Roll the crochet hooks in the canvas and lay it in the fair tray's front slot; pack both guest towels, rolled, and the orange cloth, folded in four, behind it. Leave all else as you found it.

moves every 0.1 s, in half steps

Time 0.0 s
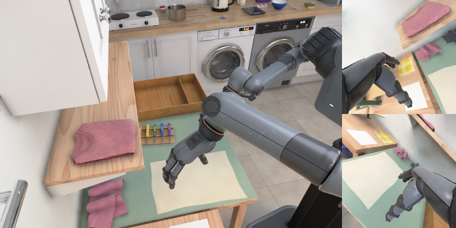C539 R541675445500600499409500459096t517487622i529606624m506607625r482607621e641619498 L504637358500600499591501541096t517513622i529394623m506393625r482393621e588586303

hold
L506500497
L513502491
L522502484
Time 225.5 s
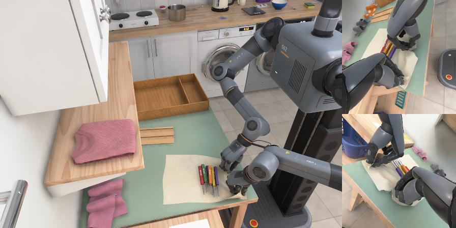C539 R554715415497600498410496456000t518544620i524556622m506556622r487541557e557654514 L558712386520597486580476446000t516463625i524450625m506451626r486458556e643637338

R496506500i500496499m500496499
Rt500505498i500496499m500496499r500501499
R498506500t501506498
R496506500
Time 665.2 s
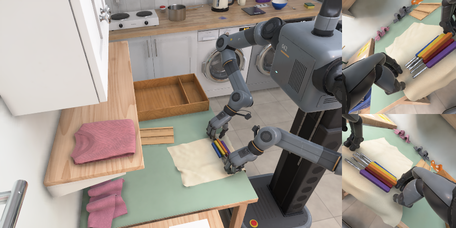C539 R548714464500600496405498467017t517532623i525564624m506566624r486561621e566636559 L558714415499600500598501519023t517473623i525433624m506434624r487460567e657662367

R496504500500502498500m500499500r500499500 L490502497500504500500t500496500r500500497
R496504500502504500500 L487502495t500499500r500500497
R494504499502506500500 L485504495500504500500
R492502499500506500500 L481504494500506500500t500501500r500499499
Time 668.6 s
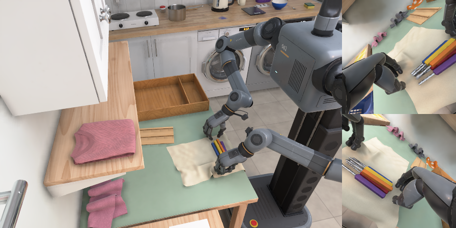C539 R544711463499600496403499477024t517527623i525568625m506567624r486568621e566637557 L548711412499600500600501509024t517473624i525433625m506433625r487459567e647663363

hold
hold
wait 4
R500498500t500495500i500504500m500505500r500504500 L500496500t500504500i500497500m500497500
R502494500t500490500i501509500m500510500r499509500 L500492500t500509500i501491500m500491500
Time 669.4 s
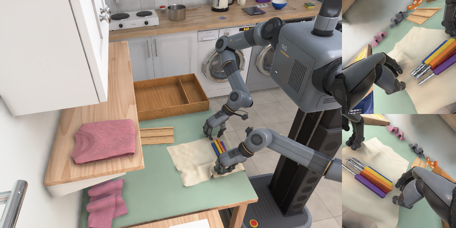C539 R544711463499600496403499477026t517526623i525568625m506568624r485569621e566637557 L548711412499600500600501509025t517474624i525432625m506432625r487459567e647663363

R502488500 L502490500t500509500i501491500m500491500
R502486500 L504488500
R504484502i500502500r500502500 L504486502
R506484503500500502500 L506484501500500502500
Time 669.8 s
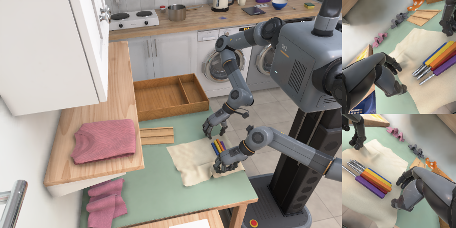C539 R545708463499600496403499477043t517517623i526576625m506577624r485577621e566636558 L548708412499600500600501509043t517483624i526423625m506423625r487459567e648663363

R513488505499498508500 L514486503499500510500
R521490506496494517500i500499500r500499500 L523488506498502518500i500501500
R527490511496494523500 L533490511498502522500
R534492515496494523500i500501500 L540490514498502522500t500499500m500501500
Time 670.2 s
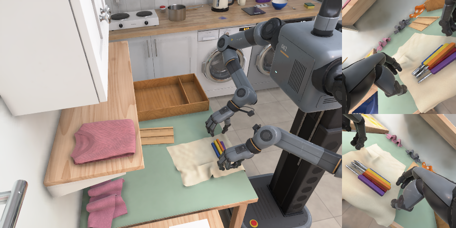C539 R548706464489599494404487474043t517517623i526576625m506577624r485577621e569637560 L553706413488599499599512508043t517483624i526424625m506423625r487459567e656660363

R538494516494492523500t500505500i500498500e524502516 L546492517499502524500
R538494516494492523500t500501500i500499500m500499500e522500516 L548494517499502524500i500501500
R538496518494494523500t500503500i500498500e524502514 L548496517499502524500
R538498518494494523500t500499500i500501500 L548498517499502524500e555462510
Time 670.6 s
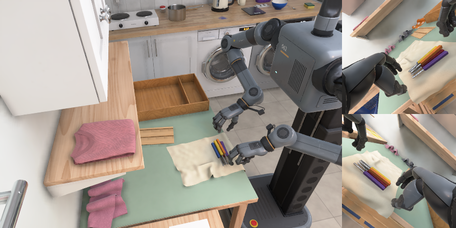C539 R555704467474596489409472471040t517519623i526575625m506576624r485576621e574637564 L561704417472596498596528506041t517482624i526424625m506424625r487459567e671653366

R536500516496494523500i500501500 L546500515499502524500
R533502513496494523500 L539502512499502524500
R529504511492496523500 L535506508498502522500
R529510511490496521500t500499500 L533510507498502522500i500499500
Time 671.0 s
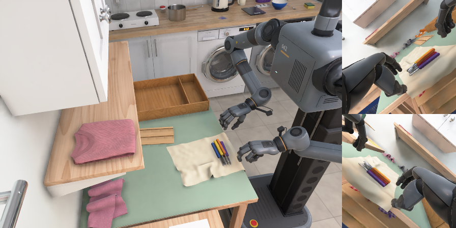C539 R563704471456588483418453469041t517518623i526576625m506576624r485576621e579640565 L571704420453588497588547504041t517482624i526425625m506424625r487459567e679646366

R527514511492498521500 L531514507499502524500
R525518509492498521500m500501500 L529518509500504524500t500501500m500499500
R525522509490498521500 L529522507500504524500
R523524510490498521500 L527524505500502524500
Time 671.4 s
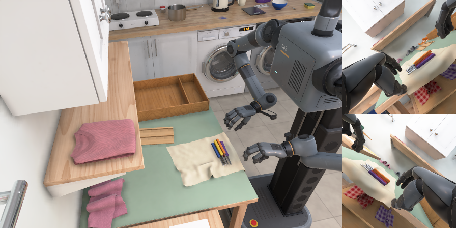C539 R568707473442578477427438471042t517518623i526576625m506576624r485576621e583644564 L578707422438579498578562502042t517483624i526424625m506423625r487459567e677644362

R521526508492498521500 L523524506500502522500
R519524506494498517500t500499500i500501500r500501500 L519524506500502518500i500499500
R517520504495498513500 L514520503500500516500
R512516503495500511500 L512516503499500512500
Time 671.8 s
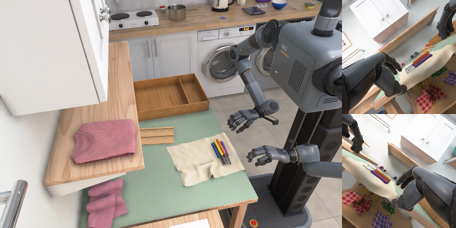C539 R572712474433568472437427474043t517517623i526577625m506577624r485577621e586650561 L582712423427568499568573501043t517483624i526423625m506423625r487459567e673648362

R508514503497500508500 L508514503499502508500
R504510502499500506500 L506510501501502506500
R502504500
L500502500
